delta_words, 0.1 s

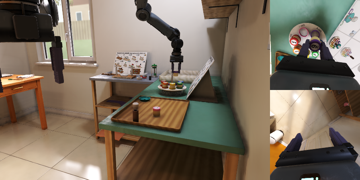R -205 68 340, 0 100 0, 76 0 65, 94. L 312 218 1357, 0 100 0, 99 0 -11, 38. Base. Camera 374, 0 26 97, 100 2 0

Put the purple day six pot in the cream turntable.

R right 0 L right 1 down 13 away 1 tipaway 0 close 9 B500500500
